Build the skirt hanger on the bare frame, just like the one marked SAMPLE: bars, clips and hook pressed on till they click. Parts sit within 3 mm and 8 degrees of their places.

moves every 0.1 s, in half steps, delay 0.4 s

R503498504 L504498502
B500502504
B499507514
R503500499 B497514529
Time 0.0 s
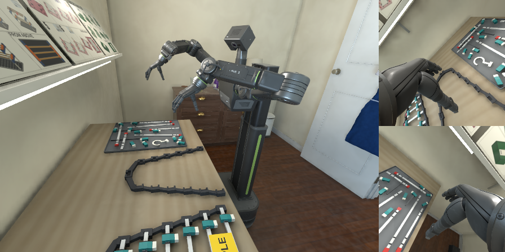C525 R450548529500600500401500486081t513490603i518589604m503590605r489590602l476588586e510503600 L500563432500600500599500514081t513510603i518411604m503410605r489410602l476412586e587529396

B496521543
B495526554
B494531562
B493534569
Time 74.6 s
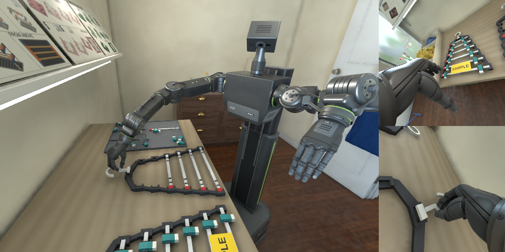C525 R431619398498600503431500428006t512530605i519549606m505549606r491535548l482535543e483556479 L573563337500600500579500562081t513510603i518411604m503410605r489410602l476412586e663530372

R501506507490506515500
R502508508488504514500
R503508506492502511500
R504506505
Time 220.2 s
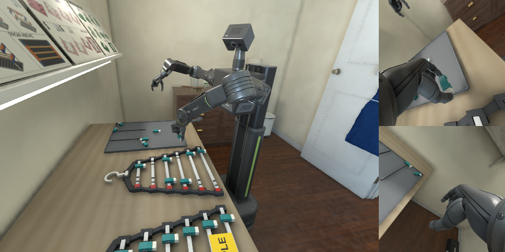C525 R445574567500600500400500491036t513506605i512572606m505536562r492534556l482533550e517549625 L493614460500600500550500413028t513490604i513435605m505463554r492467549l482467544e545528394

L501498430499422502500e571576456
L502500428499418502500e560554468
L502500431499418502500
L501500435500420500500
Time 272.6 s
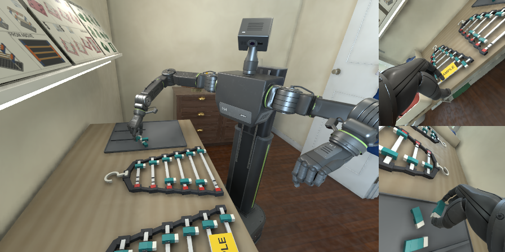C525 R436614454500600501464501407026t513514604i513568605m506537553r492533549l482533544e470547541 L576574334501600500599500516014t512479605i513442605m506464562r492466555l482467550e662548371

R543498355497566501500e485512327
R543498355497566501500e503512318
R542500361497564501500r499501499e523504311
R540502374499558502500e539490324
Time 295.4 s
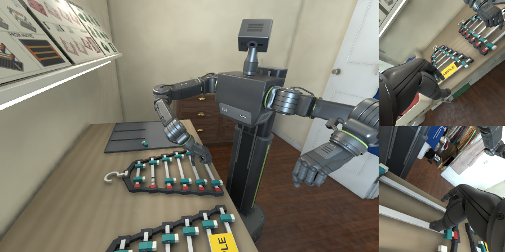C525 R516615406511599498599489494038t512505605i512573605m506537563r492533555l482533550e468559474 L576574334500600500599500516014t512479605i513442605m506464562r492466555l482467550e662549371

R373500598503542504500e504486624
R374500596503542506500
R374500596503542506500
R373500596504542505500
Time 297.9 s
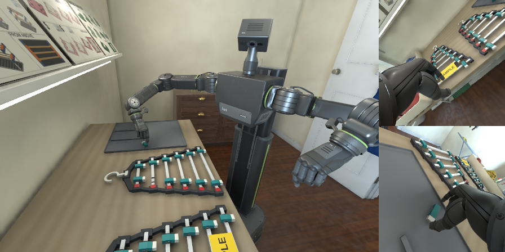C525 R443619460500600500561500421038t512505605i512573605m506537563r492533555l482533550e467554534 L576574334500600500599500516014t512479605i513442605m506464562r492466555l482467550e662549371

R499508502
R499520502
R501530503
R502526501
R502516501t500501500i500497500
R502508501t500504500i500495500
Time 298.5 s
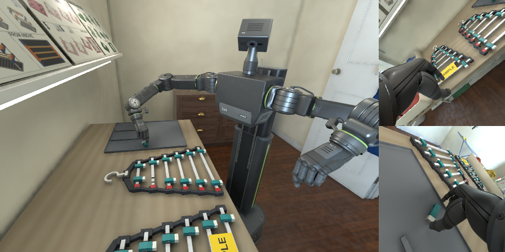C525 R443620460500600500561500421038t512505605i512573605m506537563r492533555l482533550e467554535 L576574334500600500599500516014t512479605i513442605m506464562r492466555l482467550e662549371

hold
Ri500495500
Rt500503500i500495500
Ri500495500
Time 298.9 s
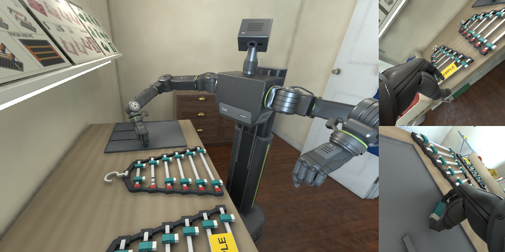C525 R443625460500600500561500421037t512505605i512572605m506537563r492533555l482533550e467555534 L576574334500600500599500516014t512479605i513442605m506464562r492466555l482467550e662549371

Rt500503500i500498500
Rt501504500i501495500m500500499
Rt501510499i501490499m500500497r500500498l500500498
R502494501t501515498i502485497
R502484501500502500500m500500497r500500497
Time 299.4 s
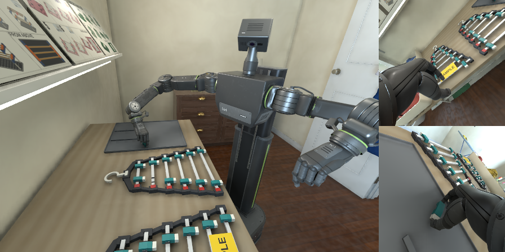C525 R443625460500600500561500421030t512509605i512566605m506537563r492533555l482533550e467556533 L576574334500600500599500516014t512479605i513442605m506464562r492466555l482467550e662549371

R503464495500506500500t501516498i502483497m500500497l501500498
R507446486500514500500r500500498
R513444466500528500500t501517498i501484497m500500497r500500498l500500498
R521454448500542500500r500500498l500500498
R527472428500558500500e495478493
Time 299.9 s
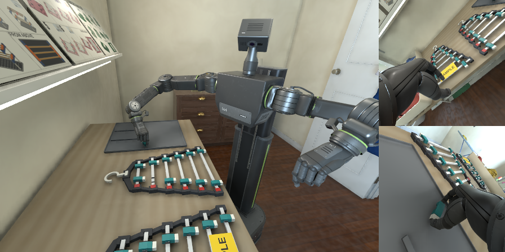C525 R443623460500600500560500420028t513510605i513564605m506537559r492533553l482533548e467555534 L576574334500600500599500516014t512479605i513442605m506464562r492466555l482467550e662549371

R532486418500568500500m500500498r500500498l500500498
R534494414498570499500
R534498418496568498500
R532498422496564498500m500501498r500501499l500501499
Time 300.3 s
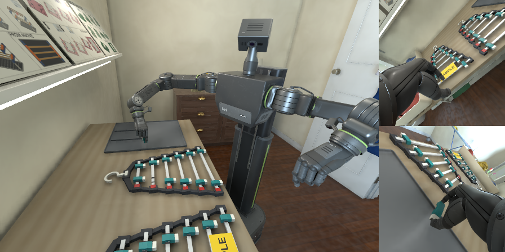C525 R446615453500600501544501410028t513510605i512564605m506537556r492533551l482533546e468553535 L576574334500600500599500516014t512479605i513442605m506464562r492466555l482467550e662549371

R532498426498562499500
R533498425498562499500
R532498422498564499500
R533500416498568499500r499501499l500501499
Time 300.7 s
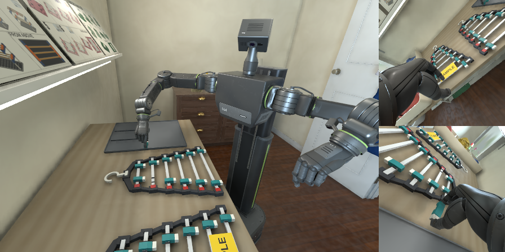C525 R451614439500600501503501400028t513510605i512564605m506537554r492533549l482533544e466549531 L576574334500600500599500516014t512479605i513442605m506464562r492466555l482467550e662549371

R534498410497576501500
R535498403497580501500e493516372
R536498402497582501500
R538498402497580501500t500517498r500501499e517506348
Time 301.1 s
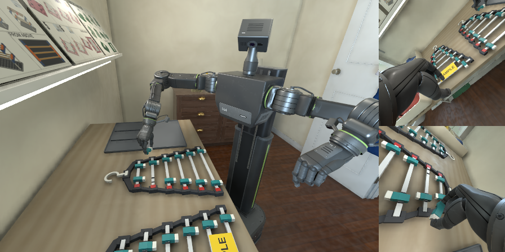C525 R457614425502600501466502406029t513510605i512564605m506538553r492534548l482534543e462548520 L576574334500600500599500516014t512479605i513442605m506464562r492466555l482467550e662549371

R538500407497580501500e531488342
R534502414499574502500e545470343
R530508426500566500500e552470358
R523518444500548500500e551478391 Le499496497
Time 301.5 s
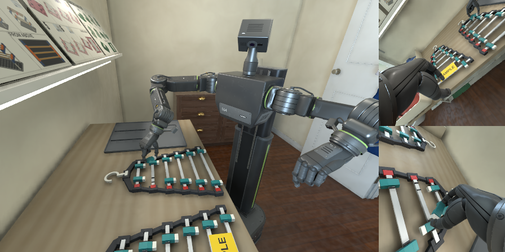C525 R463614407502600499427501432029t513510605i512564605m506538553r491535547l482535543e461551499 L576574334500600500599500516014t512479605i513442605m506464562r492466555l482467550e662549371

R514528465499532502500e541486427
R507528483499516502500e526496455
R502518496e516494474 Le499502497
Re508488489
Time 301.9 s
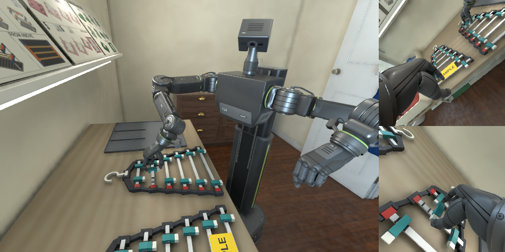C525 R469615392502600498405501470029t512510605i512564605m506538553r491536547l482535543e468548472 L577574334500600500599500516014t512479605i513442605m506464562r492466555l482467550e662549371

R501502503
hold
hold
hold
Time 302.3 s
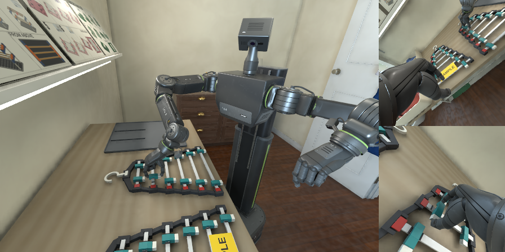C525 R470620388501600498402500480029t512510605i512564605m506538553r491536547l482535543e473546462 L576574334500600500599500516014t512479605i513442605m506464562r492466555l482467550e662548372

hold
hold
R500500504
hold
hold
R500498504
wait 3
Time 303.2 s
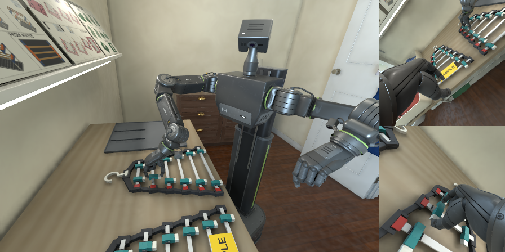C525 R470620388501600498402500479029t512510605i512564605m506538553r491536547l482535543e474545461 L576574334500600500599500516014t512479605i513442605m506464562r492466555l482467550e662549371

R500502500502502501500
R499506497504502502500
R499510497
R500512500
R499514502
R501512503t501513499i502488498e504504493
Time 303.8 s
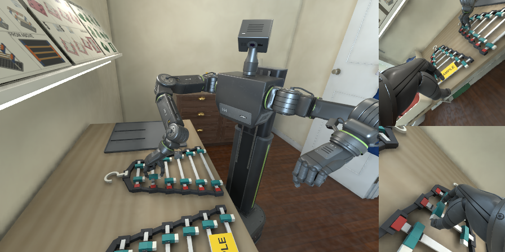C525 R470620388500600499402500480029t512510605i512564605m506538553r491536547l482535543e474545461 L576574334500600500599500516014t512479605i513442605m506464562r492466555l482467550e662549371

R501508503t500504500i500496500 Le498498499
Rt500499500i500501500
Rt500499500i500501500
Rt500498500i500502500
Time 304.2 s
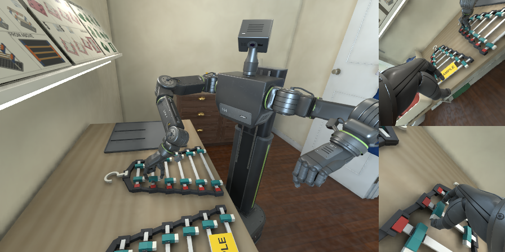C525 R470622388500600500402500480029t512510605i512564605m506538553r491536547l482535543e475546460 L576574334500600500599500516014t512479605i513442605m506464562r492466555l482467550e662549371

Rt500498500i500502500
Rt500495500i500507500m500500501r500499501l500499501
Rt500497500i500506500m500499505r500498503
Rt501500500m500498506r500499505l500498504
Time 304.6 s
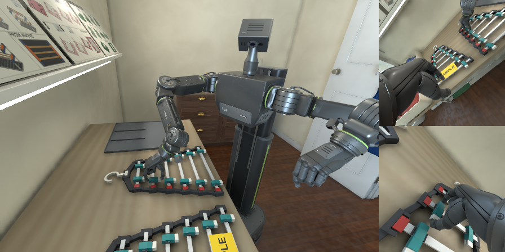C525 R470623388500600500402500480031t512508605i512566605m506538553r491536547l482535543e475547460 L576574334500600500599500516014t512479605i513442605m506464562r492466555l482467550e662549371

Rm500499506
Rm500500505r500500502l501499505
Rr500501503
Rl501500503
hold
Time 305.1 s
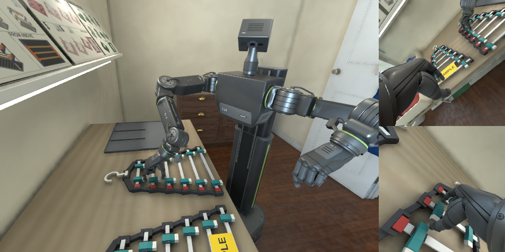C525 R470623388500600500402500480038t512504605i512572606m506537557r492534549l481534544e475547460 L576574334500600500599500516014t512479605i513442605m506464562r492466555l482467550e662549371

Rm500500501r500500501
hold
Rr500499501
hold
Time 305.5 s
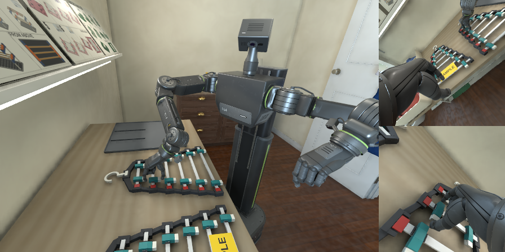C525 R470623388500600500402500480036t513506605i512572606m506536562r492535553l482533549e475547460 L576574334500600500599500516014t512479605i513442605m506464562r492466555l482467550e662549371

R501496503
R501490503499500502500
R501482503500500504500
R499476502499500506500
R496476503498498508500
R487480500497500510500
R474486498498500512500e505488496
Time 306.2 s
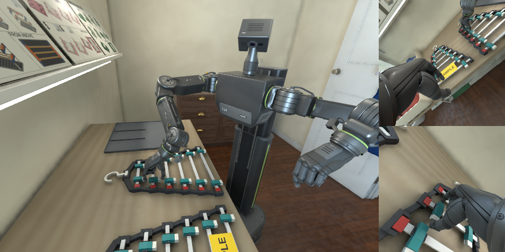C525 R470623388500600500402499480036t513506605i512573606m506536562r492534555l482533550e475546460 L576574334500600500599500516014t512479605i513442605m506464562r492466555l482467550e662549371

R463492496498500512500
R458496494498500512500
R465500497497500510500
R476502499
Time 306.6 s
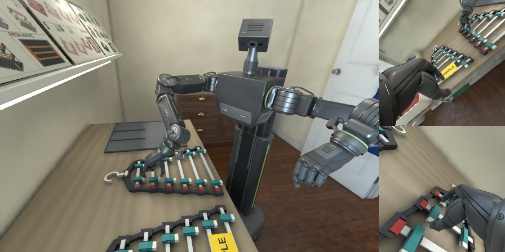C525 R469619388495600499402495480036t513506605i512573606m506536562r492534555l482533550e475544460 L577574334500600500599500516014t512479605i513442605m506464562r492466555l482467550e662549371

R488510501498500504500
R495516502
R499522502
R498526504
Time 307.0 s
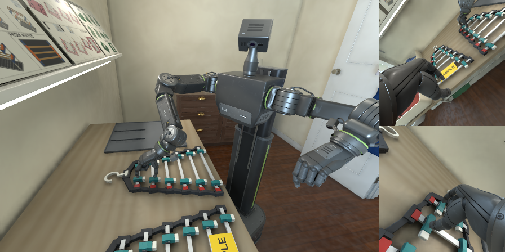C525 R462618386488599498403488480036t513506605i512573606m506536562r492534555l482533550e475544459 L576574334500600500599500516014t512479605i513442605m506464562r492466555l482467550e662549371

R498528504t500501500
hold
hold
R496526503
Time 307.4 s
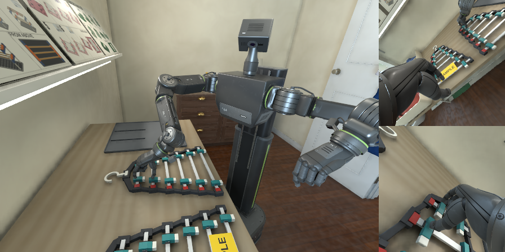C525 R460619386487599497403486480036t512506605i512573606m506536562r492534555l482533550e475545459 L577574334500600500599500516014t512479605i513442605m506464562r492466555l482467550e662549371

hold
R498524504502500505500t501501501
R498516504
R498506504
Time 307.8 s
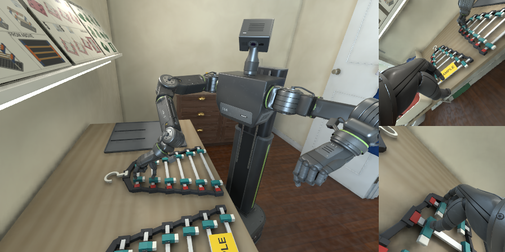C525 R461620386488599497403488480036t512506604i512573606m506536562r492534555l482533550e475546459 L577574334500600500599500516014t512479605i513442605m506464562r492466555l482467550e662549371

R496496503
R498490504
R501488503
hold
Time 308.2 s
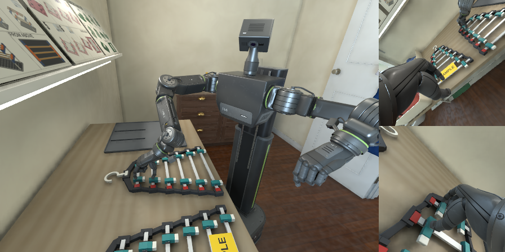C525 R461620386488599497403488480036t512506604i512573606m506536562r492534555l482533550e475546459 L577574334500600500599500516014t512479605i513442605m506464562r492466555l482467550e662549371

hold
hold
hold
R502494505t500495500i501504500e501492498
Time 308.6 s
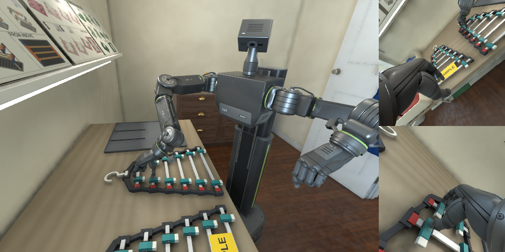C525 R460619386487599498403486480035t513506605i512573606m506536562r492534555l482533550e475545459 L576574334500600500599500516014t512479605i513442605m506464562r492466555l482467550e662549371

R510484512500500496500t499489500i500510500e496484507
R525464525500500491500t500485499i501514499e493464512
R541446538503500486500t500487498i500512498e492440523
R549424544503500481500e497414528
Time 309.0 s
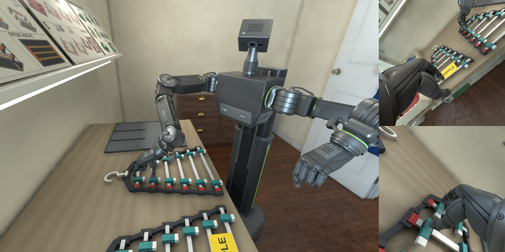C525 R460618386486599497403486480035t513507605i512573606m506536562r492534555l482533550e475545459 L576574334500600500599500516014t512479605i513442605m506464562r492466555l482467550e662549371

R549412544503500481500e505400530
R536406535503500486500e516396526
R522408523503500490500e520410522
R510414512e523426517
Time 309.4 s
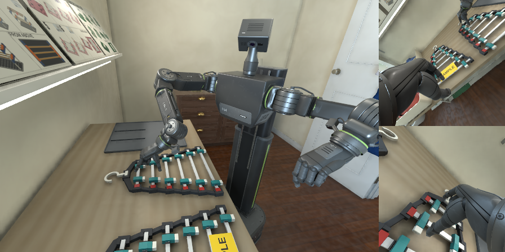C525 R465612390491600498402491480058t513492604i513587604m506536562r492534555l482533550e474539462 L576574334500600500599500516014t512479605i513442605m506464562r492466555l482467550e662549371

R503426506e524438510
R501448503e520458506
R501470503
hold
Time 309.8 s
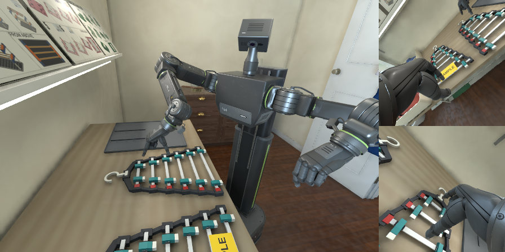C525 R471596395499600499402499479059t513489603i513586605m506536562r492534555l482533550e476521467 L577574334500600500599500516014t512479605i513442605m506464562r492466555l482467550e662549371

hold
hold
R501498503
hold
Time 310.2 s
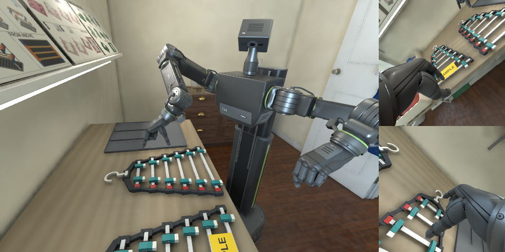C525 R472587395500600500402500479059t513489603i513586605m506536562r492534555l482533550e479513469 L577574334500600500599500516014t512479605i513442605m506464562r492466555l482467550e662549371

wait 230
Ri502503499m499501509
Ri505503499m498511528
Ri506503500m499535540
Ri505503499m500547532
Rm501542516
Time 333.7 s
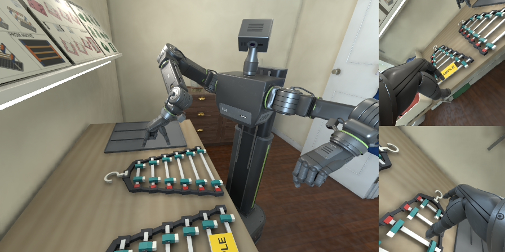C525 R472587395500600500402500480059t513489603i513586605m506536563r492534555l482533550e479512469 L576574334500600500599500516014t512479605i513442605m506464562r492466555l482467550e662549371

Rm502525503
Rm501511500
hold
hold
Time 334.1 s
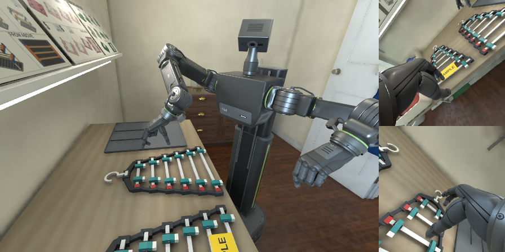C525 R472587395500600500402500480079t513489603i519588604m504573605r492534555l482533550e479512469 L576574334500600500599500516014t512479605i513442605m506464562r492466555l482467550e662549371

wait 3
R495500504500498500500t500507502i500493502m500497500
R486504504500496500500t500513501i500487501m500492500
R466516505499486497500t500515501i500485501m500488500
R443530506498478495500t500511500i500489500m500488500
R412550508496466491500t500510500i500489500m500488500
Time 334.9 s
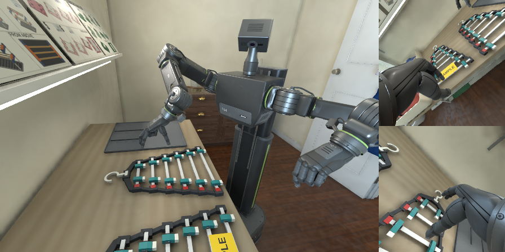C525 R472587395500600500402500480081t513489603i520589604m505590605r492534555l482533550e479512469 L576574334500600500599500516014t512479605i513442605m506464562r492466555l482467550e662549371

R389568509496454491500t500512500i500488500m500488500e441578555
R372580511494448490500t500513500i500488500m500488500e443592556
R365588512497446489500t500511500i500488500m500488500e454602544
R373590510496450491500t500510500i500495500m500488500e469602524
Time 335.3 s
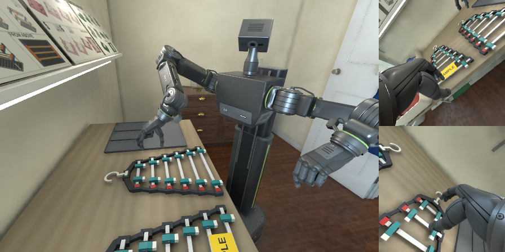C525 R467589395502600500404501473060t513504605i520574605m505579605r492534555l482533550e476515472 L577574334500600500599500516014t512479605i513442605m506464562r492466555l482467550e662549371

R389586509498456492500t500503500i500495500m500494500e482600504
R417574508496466495500t500504500i500497500m500494500e492584494
R444560507497478496500t500505498i500495499m500497499
R470540505498488499500t501519494i499490497m500491496r500500498l500500499
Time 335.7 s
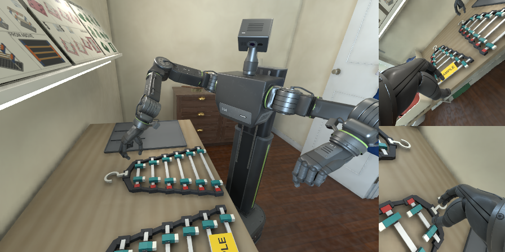C525 R446603397509600500416508446033t513517605i520560605m505564605r492534555l482533550e467529481 L576574334500600500599500516014t512479605i513442605m506464562r492466555l482467550e662549371

R487522502t500504499i500497499m500497499r500500501l500499500
Rt501511497i499495499m500494498r500500499l500500499
Rt499491503i501505502m500504502r500500501l500500501
hold
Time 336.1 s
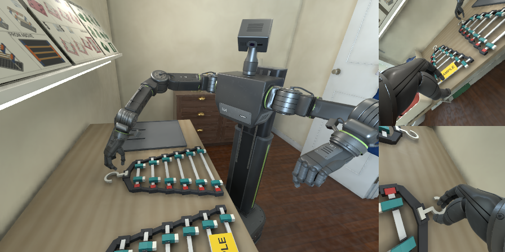C525 R430617398514599501431511428020t513523605i520555605m505556605r492534555l482533550e464545481 L576575334500600500599500516014t512479605i513442605m506464562r492466555l482467550e662549371

Rr500500501
hold
hold
R503502504496500498500
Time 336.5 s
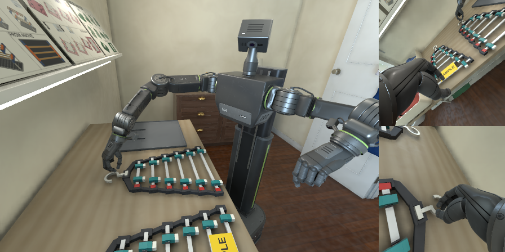C525 R428620398514599502433511427004t513533602i519550604m505550603r492534554l482533549e465548480 L576574334500600500599500516014t512479605i513442605m506464562r492466555l482467550e662549371

R503510504494500499500
R503522504492500498500
R501530503
R501528503496498498500
R502518501t500504500i500496500m500498500
